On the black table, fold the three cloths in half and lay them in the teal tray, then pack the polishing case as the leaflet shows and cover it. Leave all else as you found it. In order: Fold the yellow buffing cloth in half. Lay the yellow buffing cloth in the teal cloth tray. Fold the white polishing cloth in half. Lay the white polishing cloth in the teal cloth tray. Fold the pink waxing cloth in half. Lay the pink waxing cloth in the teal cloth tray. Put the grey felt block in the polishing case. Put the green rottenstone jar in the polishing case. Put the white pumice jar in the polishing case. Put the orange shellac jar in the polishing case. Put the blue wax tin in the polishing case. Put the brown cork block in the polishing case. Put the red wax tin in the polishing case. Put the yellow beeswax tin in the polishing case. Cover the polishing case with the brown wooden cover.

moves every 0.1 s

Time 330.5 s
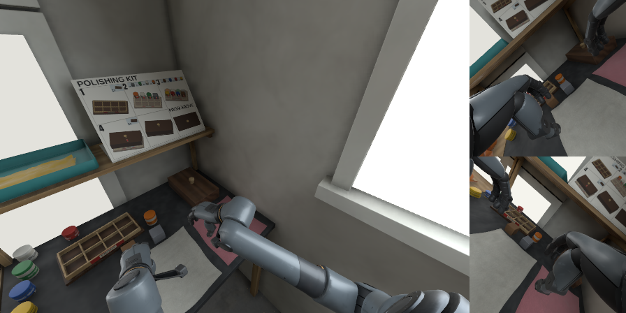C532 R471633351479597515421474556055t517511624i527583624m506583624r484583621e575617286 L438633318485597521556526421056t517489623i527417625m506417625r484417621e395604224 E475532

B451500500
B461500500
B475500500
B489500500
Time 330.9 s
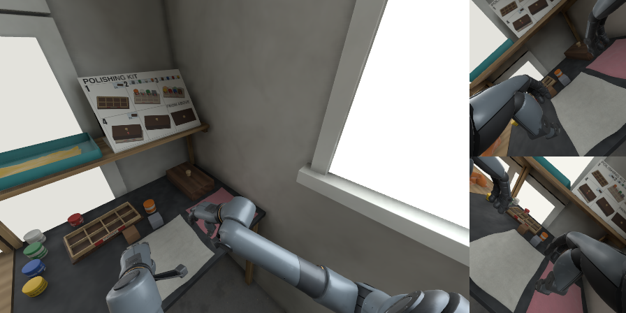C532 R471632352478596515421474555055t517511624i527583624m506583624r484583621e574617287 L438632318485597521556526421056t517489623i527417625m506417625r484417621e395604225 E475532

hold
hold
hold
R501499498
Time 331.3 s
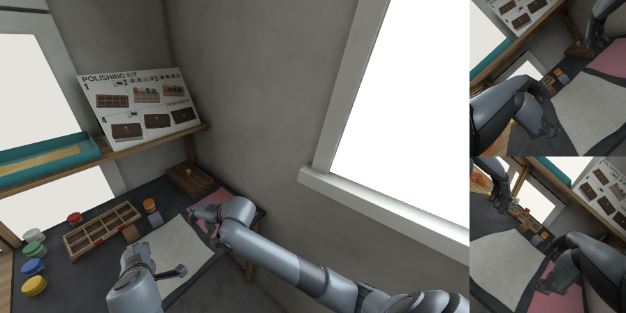C532 R471633351479597514421474556055t517511624i527583624m506583624r484583621e575617285 L438633317485597521556525421056t517489623i527417625m506417625r484417621e396604223 E475532

hold
hold
hold
R501507499500500499500t500498500i500502500m500501500r500502500 L501507499499500500500t500502500i500498500m500498500r500498500
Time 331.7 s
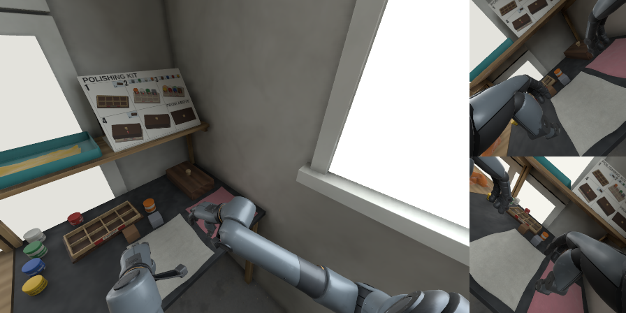C532 R471633351479597515421474556055t517511624i527583624m506583624r484583621e575617286 L438633318485597521556526421056t517489623i527417625m506417625r484417621e396604223 E475532

R503514497499500498500t500497500i500503500m500503500r500504500 L502514496498500499500t500503500i500497500m500497500r500497500
R504518496499500497500t500497500 L503518495498500499500
R503520496499500497500 L503520495498500499500m500499500
R503523496 L503524495497500499500
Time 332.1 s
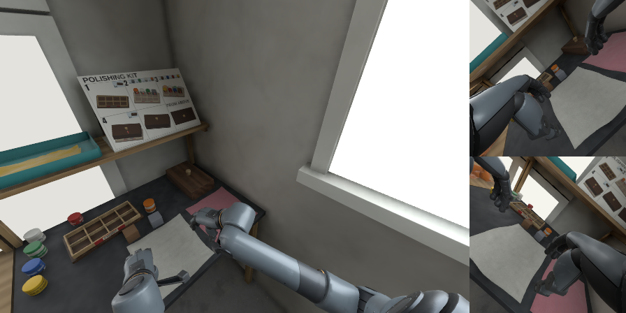C532 R473640350482598513420478556061t517508624i527585624m506586624r484586621e576618284 L439640316486597518556523420061t517492623i527415625m506414625r484414621e397606222 E475532

R504526496499499498500 L503526495497500499500e503503498
R504527496499499497500 L503527496497500499500
R503527497499500497500 L503527496
R502528497 L502528496498500499500
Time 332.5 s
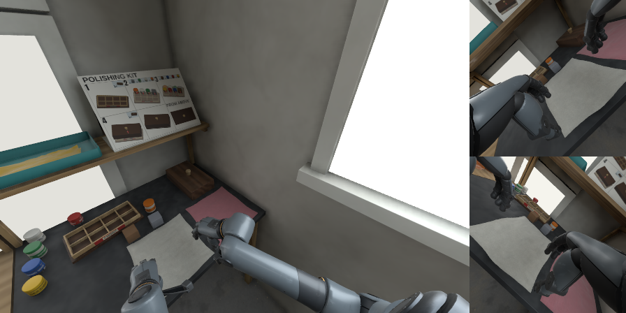C532 R474651348486598512419482556061t516508624i527585624m506586624r484586621e576619281 L440652314488598514556519419061t517492623i527414625m506414625r484414621e399608220 E475532

R502528497500500499500 L501527497
R502527498500500499500 L501527498499500500500
R501526499500500499500 L501526498e504503501
R501525499 L501524500
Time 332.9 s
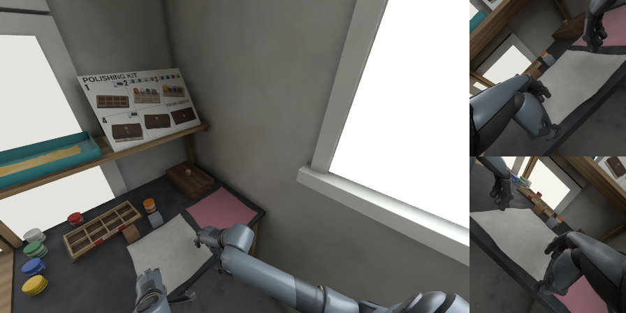C532 R475663347487599512419483556061t516508624i527585624m506586624r484586621e575620278 L441663313488598512556517419061t517492623i527414625m506414625r484414621e401610219 E475532

R500523500 L500522500
R500519500 L500520499
R500515499 L500516499
R500509499 L500510500
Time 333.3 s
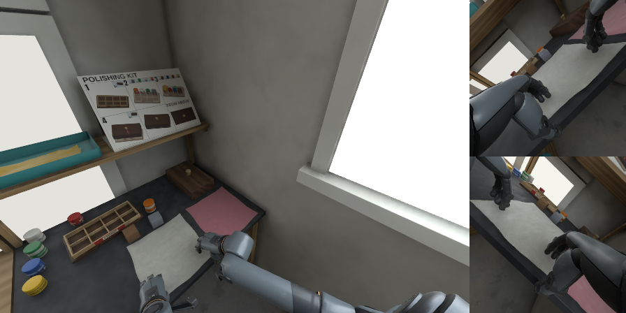C532 R475672347487599512419483556061t516508624i527585624m506586624r484586621e574621276 L441672313488598512556517419061t517492623i527414625m506414625r484414621e403612219 E475532

R500504500
hold
hold
hold
R500501500 L500501500
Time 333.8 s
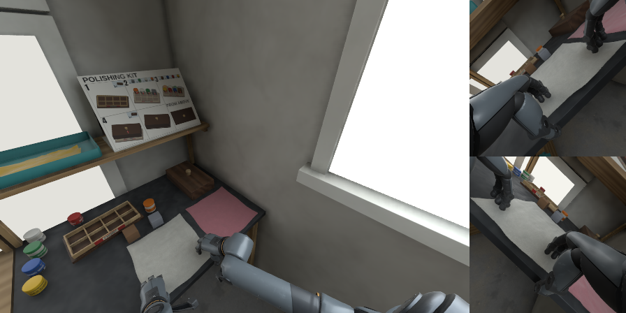C532 R475673347487599512419483556061t516508624i527585624m506586624r484586621e573621276 L441673313488598512556517419061t517492623i527414625m506414625r484414621e403612219 E475532

R500503500 L500503500
R500504500 L500504500
R500504500 L500504500
R500504500 L500504500
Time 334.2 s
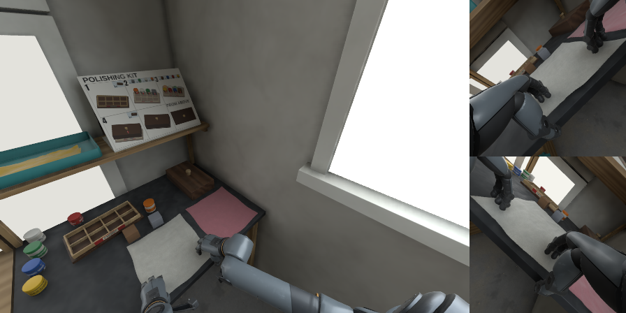C532 R475674348487598512419483556061t516508624i527585624m506586624r484586621e573622276 L441674313488598513556518419061t517492623i527414625m506414624r484414621e403612219 E475532

R501505500 L500505499
Rm500500501
hold
hold
R501505499 L500504499
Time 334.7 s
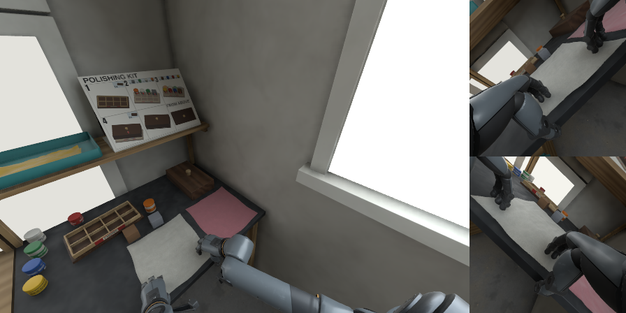C532 R475674348486598513419482555062t516508624i527586624m506586624r484586621e573622276 L441674314487598514556519420062t517492623i527414625m506413624r484414621e404612220 E475532

R502505498 L502505498
R504505497 L503505497
R504505496 L504504496498500499500m500502501
R505505495m500497501 L505504495
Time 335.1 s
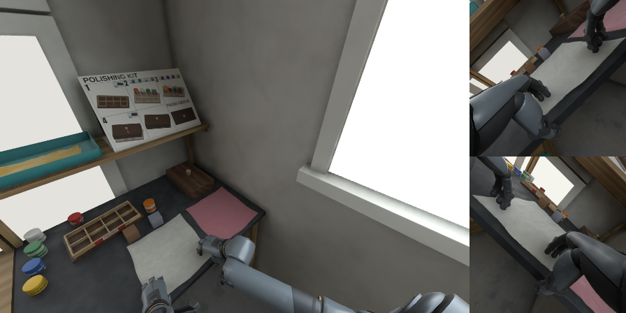C532 R476674347486598513419481556064t516508624i527586624m506590625r484586621e574622275 L442674312487598513557519420065t517492623i527412625m506410625r484414621e404613219 E475532

R505505495m500495501 L505505495i500503500m500505500
R505505494m500493500 L506505495m500507500
R505505494m500490500 L506504494i500504500m500509500
R505505494m500489499 L506504494m500510499
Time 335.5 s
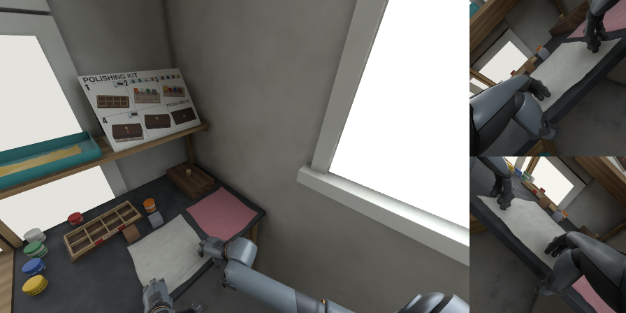C532 R477674345486598513419481556065t516507624i527586624m506592625r484586621e575622273 L444674311487598514557519420065t517492623i527413624m506408625r484414621e405613218 E475532

R506506494m500488499 L505504494i500504500m500511499
R506506494m500487499 L506505494i500505500m500512499
R506506495m500487499 L506505494m500511500
R506506495m500486499 L506504494
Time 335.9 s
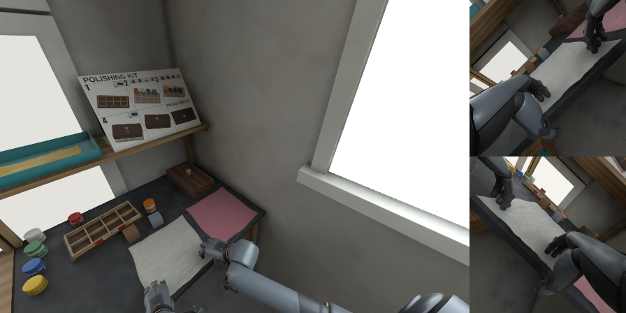C532 R479675344486598513419481555064t516507624i527586624m506590625r484586621e577621272 L445674310487598514557519420063t517492623i527414624m506412625r484414621e405614218 E475532

R507506494i500499501m500486499 L506505494m500511500
R507506494m500486499 L505505494
R507506494m500486499 L506505493
R507506494i500499500 L506505493i500502501m500511499
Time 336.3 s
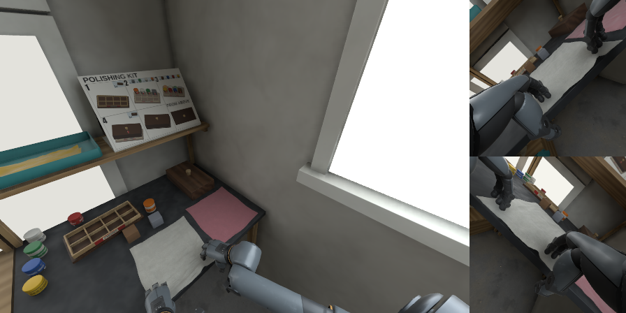C532 R480674342486598513419481555062t516507624i527586625m506587625r484586621e578621270 L446674308487598514557519420062t517492623i527415625m506413625r484414621e406614217 E475532

R507506494 L506505494
R507506495m500488498 L506505494
R507506495 L506505494
R507506495 L506505494
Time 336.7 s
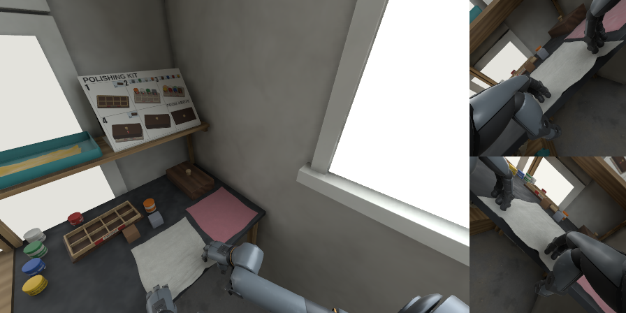C532 R482674341486598513419481555061t516507624i527586625m506584624r484586621e580621269 L448674307487598514557519420062t517492623i527414625m506414625r484414621e407615216 E475532

R507506494 L506505493
R506506495m500491500 L506505494
Li500503499
Ri500499499m500492500
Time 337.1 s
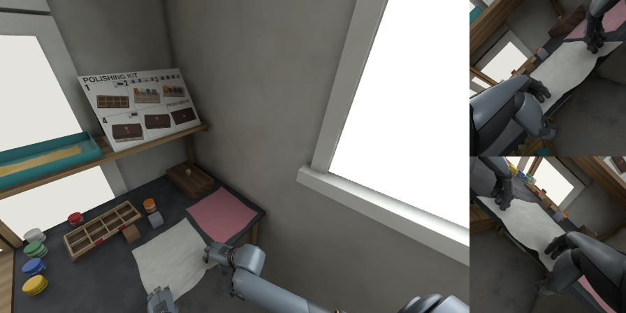C532 R483674340486598513419481555061t516507624i527586625m506584624r484586621e581620268 L449674306487598514557519420061t517492623i527415625m506415625r484414621e407615216 E475532

hold
Ri500501500 Lm500509499
Rm500492500
Rm500493500
Li500500501
Lm500508499
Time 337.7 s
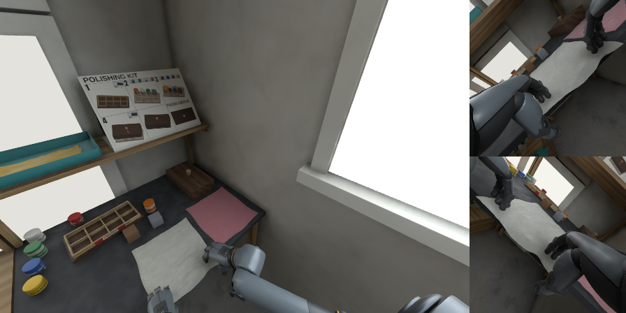C532 R483674340486598513419481555061t516507624i527586625m506585624r484586621e581620268 L449674306487598514557519420060t517492623i527416625m506416624r484414621e407615216 E475532

Rm500493500 L503504497
R503506498 L503505497i500500499m500506499
Rm500494500 L503505497i500500499
R504506497 L503504496m500505499
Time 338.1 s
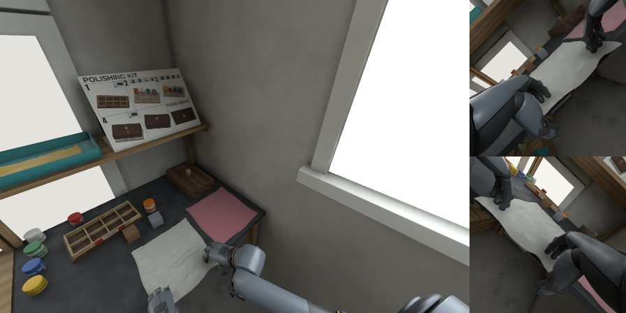C532 R483674340486598513419481555062t516507624i527586625m506585625r484586621e581620268 L450674305487598513557519420061t517492623i527414624m506415624r484414621e407615215 E475532

L504504496
L504504496m500505500
R503506497
Li500501500
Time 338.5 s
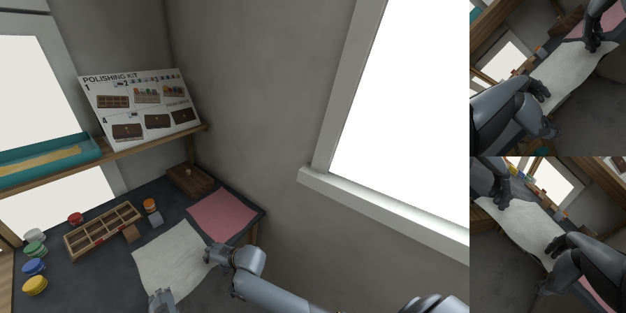C532 R483674339486598513419481555063t516507624i527586625m506587625r484586621e581620267 L450674304487598513557518420062t517492623i527414624m506414624r484414621e408615215 E475532

hold
Rm500492499
Rm500496499r500498500 L501504498499500499500t500499500m500507500r500501500
R503503498499500501500t501504500i500498500m500497500r500495500 L502502497502500500500
R504500498499500504500t500501500m500499500r500499500 L502499497504501501500
R504498499501500506500t500505500i500497500m500497500r500497500 L501497497506501502500m500506500
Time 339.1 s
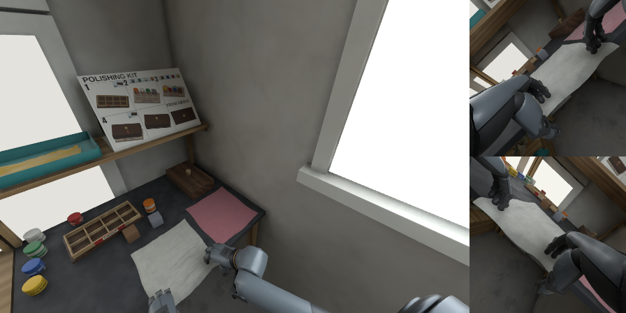C532 R484674339483598513419479555060t517509624i527585625m506587625r484583621e583620266 L451674304486598517556522420059t517492623i527415624m506418624r484415621e407615214 E475532

R503497499503500507500t500499500i500499500r500502500 L501497498508500503500m500501500
R501499499504500509500i500501500 L501500498509500504500m500496500
R500502499506500510500i500501500 L501503499510501505500m500495500
R500505498507500510500 L500505500511500507500m500496500
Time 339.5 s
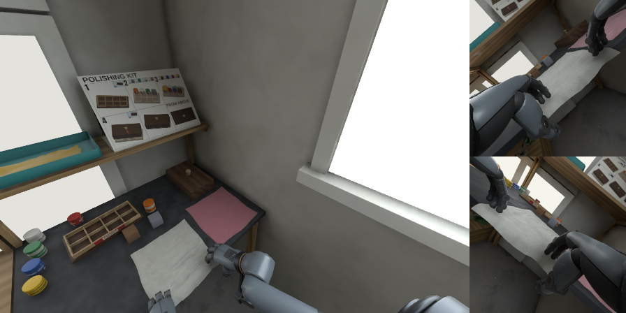C532 R484674339471594519423465554059t517509624i527585625m506585624r484585621e584619261 L451674303481594529554535424059t517491623i527415624m506417624r484415621e408616212 E475532

R499506498508500511500 L500506500511500508500
R499507498508500512500 L500507501511500508500
R499508498508500512500 L499508502512500508500e507504507
R498507498508500511500 L500508502511500508500e507504509
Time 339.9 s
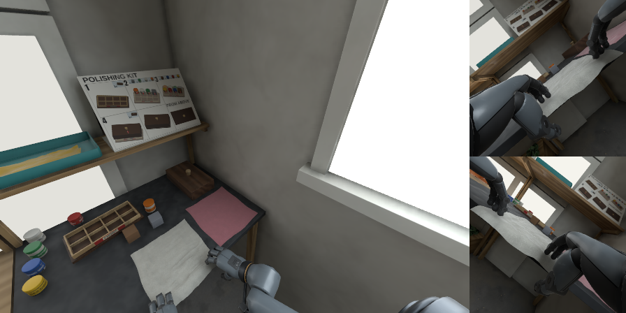C532 R483676338456585529430447548059t517509624i527585625m506585624r484585621e583620255 L450676304470584545549554432060t517491623i527415624m506416624r484415621e411618214 E475532

R497507498508500511500 L499507503510500508500
R497507499507500510500 L498506503509500507500
R497505500506500508500 L498505503508500506500
R496503502505500507500 L497503504507500505500
